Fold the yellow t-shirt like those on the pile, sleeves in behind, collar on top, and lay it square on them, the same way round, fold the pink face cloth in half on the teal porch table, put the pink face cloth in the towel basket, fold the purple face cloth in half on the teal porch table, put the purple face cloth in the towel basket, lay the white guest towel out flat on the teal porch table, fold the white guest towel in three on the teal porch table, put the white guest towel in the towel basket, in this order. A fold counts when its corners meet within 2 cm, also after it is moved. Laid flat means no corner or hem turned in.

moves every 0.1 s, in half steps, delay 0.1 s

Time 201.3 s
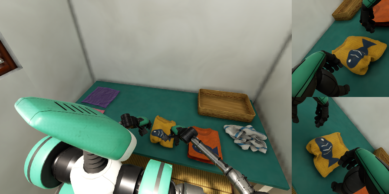C538 R542684379500600507486493599041t515519624i521574625m504575625r488575622l472577610e585632276 L498684394504600506437507423048t515485625i521421625m504422626r487421622l472419609e410686372

R494508501504504500500t500505500m500499500r500498500l500497500
R494510501504504500500t501514497i500494499m500497499
R494510501504504500500t500501500i500499500m500499500
R494510501504504500500
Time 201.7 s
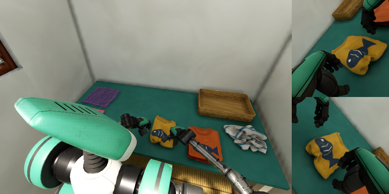C538 R541686380499599510488490599029t515528623i521570625m504572625r488573621l472575610e585632276 L498684394504600506437507423048t515485625i521421625m504422626r487421622l472419609e410686372

R494508501504504500500
R494508501506504501500
R494508501506504501500t500498500
R494508501504504500500t500499500
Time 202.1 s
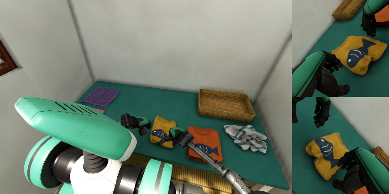C538 R539688380499599514491486599035t515522624i521572625m504572625r488573621l472575610e585633277 L498684394504600506437507423048t515485625i521421625m504422626r487421622l472419609e410686372

R494510501504504500500
R494510501504506500500
R494510501506506501500
R494508501506504501500
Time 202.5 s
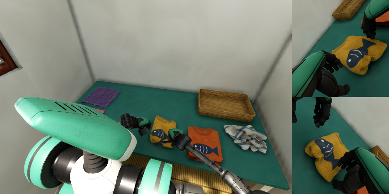C538 R538690381499599517495483598036t515521624i521572625m504572625r488573621l472575610e586633277 L498684394504600506437507423048t515485625i521421625m504422626r487421622l472419609e410686372

R494508501504504500500
R494510501504506498500
R496510502506506499500
R496510502506506501500
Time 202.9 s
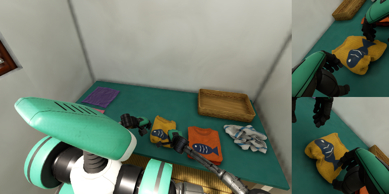C538 R537692381500598521499479598036t515521624i521572625m504572625r488573621l472575610e586634279 L498684394504600506437507423048t515485625i521421625m504422626r487421622l472419609e410686372

R496510500506506501500
R496510500506504501500
R496510502506504501500
R496510500504504500500
